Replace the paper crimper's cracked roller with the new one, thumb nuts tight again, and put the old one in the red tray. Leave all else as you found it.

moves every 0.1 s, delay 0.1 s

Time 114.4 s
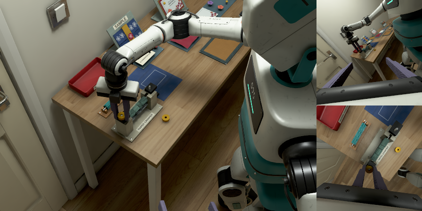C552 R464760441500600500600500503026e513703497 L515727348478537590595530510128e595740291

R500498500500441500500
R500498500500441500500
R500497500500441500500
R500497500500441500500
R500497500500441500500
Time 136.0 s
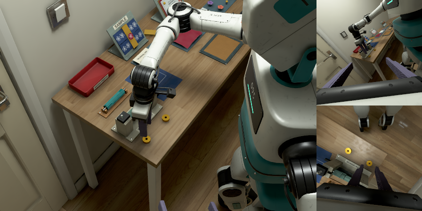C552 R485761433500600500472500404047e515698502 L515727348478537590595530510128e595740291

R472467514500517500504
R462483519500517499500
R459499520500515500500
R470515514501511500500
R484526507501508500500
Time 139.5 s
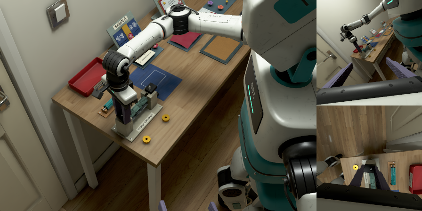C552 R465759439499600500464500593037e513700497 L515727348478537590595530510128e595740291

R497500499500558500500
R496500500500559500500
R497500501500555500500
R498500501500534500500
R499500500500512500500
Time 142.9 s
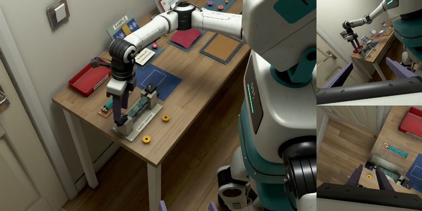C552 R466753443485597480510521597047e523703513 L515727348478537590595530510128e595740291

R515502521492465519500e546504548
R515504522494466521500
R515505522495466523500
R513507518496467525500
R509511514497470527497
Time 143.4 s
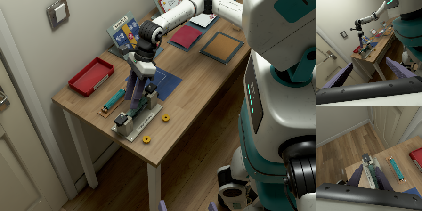C552 R474755454468583455440519578047e551704536 L515727348478537590595530510128e595740291

R505514508498476524500
R501513503499482519500
R499508500500490510500
R499503500501497503500
hold
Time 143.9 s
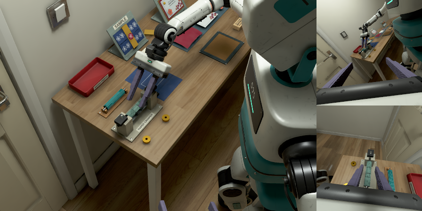C552 R475761457460572443418500558044e561704540 L515727348478537590595530510128e595740291

R500499499500500500500
hold
R500500500
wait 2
R500509500
R500518499
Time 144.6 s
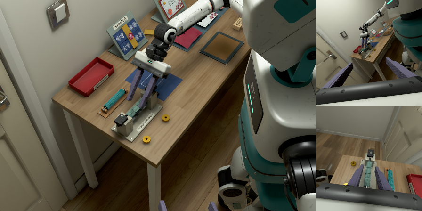C552 R475762456460572443418500558044e561704540 L515727348478537590595530510128e595740291

R501521499
R501519500
R500511500
R500504500
R500500500
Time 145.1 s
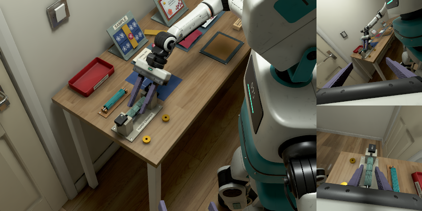C552 R475770456460572443418500558044e561707539 L515727348478537590595530510128e595740291

R500500500500500500460
R500499500500500500460
R500500500500500500460
hold
R500500500500500500460
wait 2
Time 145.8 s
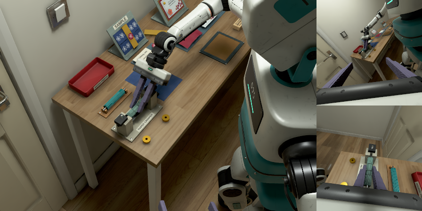C552 R475770456460572443418500558022e561707539 L515727348478537590595530510128e595740291

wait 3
R500492500
R500483500
R498475501500501500500
R494472506500503499500
R482478517500506499500
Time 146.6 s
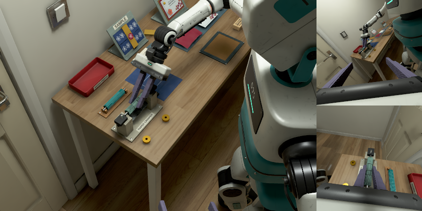C552 R474760457459572444420500559022e561704540 L515727348478537590595530510128e595740291

R469488529500508499500
R462497535500508500500
R461502536501507500500e489501496
R461505537501507500500
R461505537501508501500
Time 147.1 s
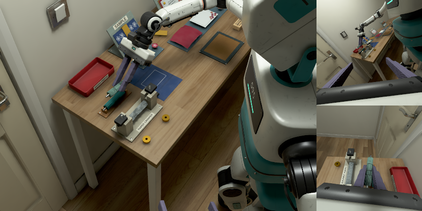C552 R452758478452573451429501571022e555704538 L515727348478537590595530510128e595740291

R462505537500508501500
R461504537500508501500
R461504537501508500500
R462506536501508501500
R464512534500508501500
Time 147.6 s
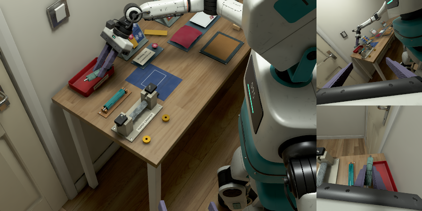C552 R433761496446573458439501579022e545708532 L515727348478537590595530510128e595740291

R468519530500508501500
R480521519500507501500
R491518508501505501500
R497510503
R500504501
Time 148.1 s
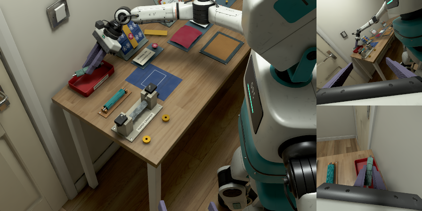C552 R424770505441572463447500585022e538712526 L515727348478537590595530510128e595740291

hold
hold
R500506500500499500500
R500514500499497500500
R500523500
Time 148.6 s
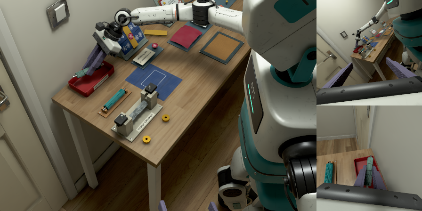C552 R424773505442572462445501584022e537714524 L515727348478537590595530510128e595740291

R500526500
R500522500
R500514501
hold
R500501500
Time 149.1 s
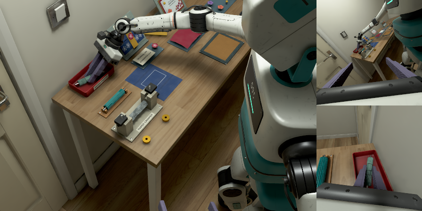C552 R424783505442572461445501583022e536718521 L515727348478537590595530510128e595740291

hold
hold
R500500500500500500510
R500500500500500500508
hold
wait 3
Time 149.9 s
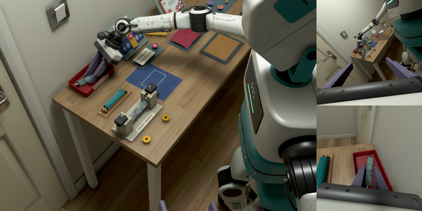C552 R424783505442572461445501584030e536718521 L515727348478537590595530510128e595740291

hold
hold
hold
hold
hold
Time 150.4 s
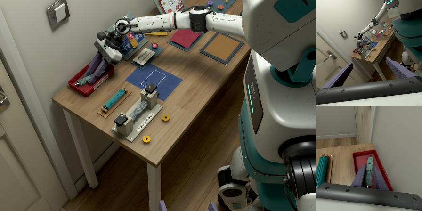C552 R424783505442572461445501583030e536718521 L515727348478537590595530510128e595740291

R500491500
R501479499500499501503
R504464496500495501500
R510457489498491501506
R522467476497489502500
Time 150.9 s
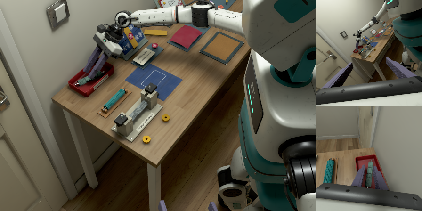C552 R427767501444570455438501578036e538713525 L515727348478537590595530510128e595740291

R534485465498488502503
R540496459497489502500
R541500458497489502503
R539508460496489503500
R534514464496489503500
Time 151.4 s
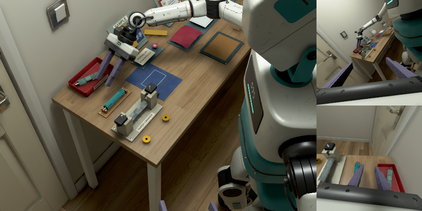C552 R446766482451566443424500565042e553712534 L515727348478537590595530510128e595740291

R521519477497491502500
R508519491498495502500
R502513498498497501500
hold
R500500499500500500500
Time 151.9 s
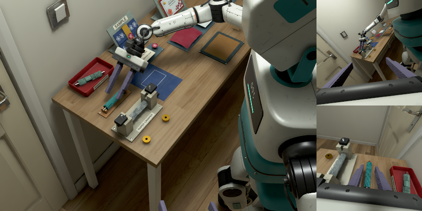C552 R452773476455562436419500558042e555717534 L515727348478537590595530510128e595740291

hold
hold
R500508501500499500500
R500516501
R500519500
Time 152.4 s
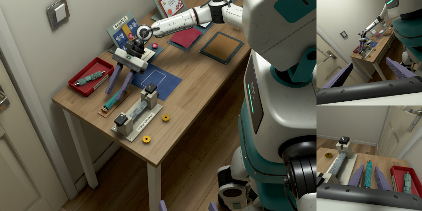C552 R452778476455562436418500557042e554718533 L515727348478537590595530510128e595740291

R499516500
R500510500
hold
hold
R500500500500500499460
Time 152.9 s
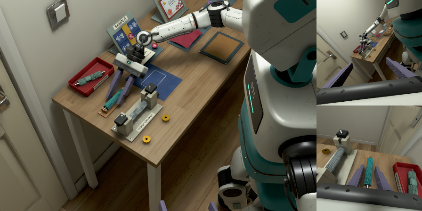C552 R452781476455562436418500558042e554720532 L515727348478537590595530510128e595740291

R500500500500500499460
R500500500500500500460
R500500500500500500468
hold
hold
hold
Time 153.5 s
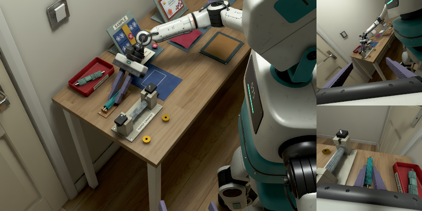C552 R452781476455563436418501558022e554720532 L515727348478537590595530510128e595740291

hold
R500492500
R500483500
R500469500
R501458499e502479510
R508454493e506476512
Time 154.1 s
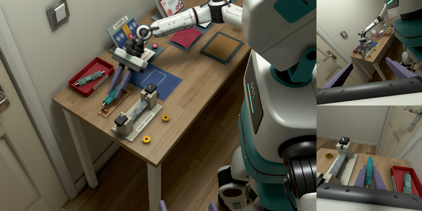C552 R452769475455563436418500558022e555714535 L515727348478537590595530510128e595740291

R517458485
R528472477
R536486470
R540496467
R537501469
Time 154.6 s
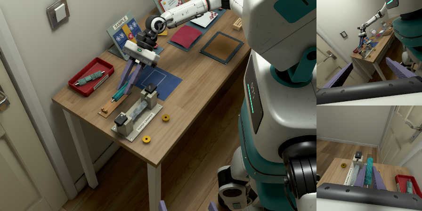C552 R470756461455563437419500558022e564704541 L515727348478537590595530510128e595740291

R525506478
R513511489
R504509496
hold
R500500500
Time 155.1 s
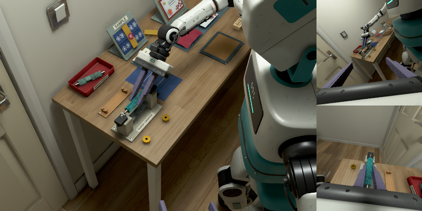C552 R475759456456563436418501558022e566704541 L515727348478537590595530510128e595740291

hold
R500500501
R500506500
R500512500
R500516500
R500517500
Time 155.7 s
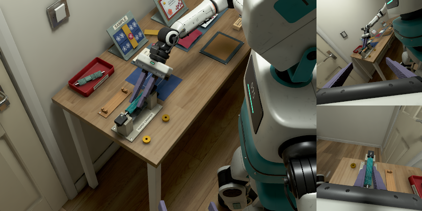C552 R475764456456563436418501558022e566706541 L515727348478537590595530510128e595740291

R501517500
R500514500
R500508500
R500502500
hold
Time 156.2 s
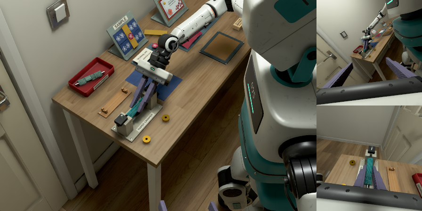C552 R475769456455562436418501558022e565708540 L515727348478537590595530510128e595740291

R501501500501500500500
hold
hold
R500502500500500499515
hold
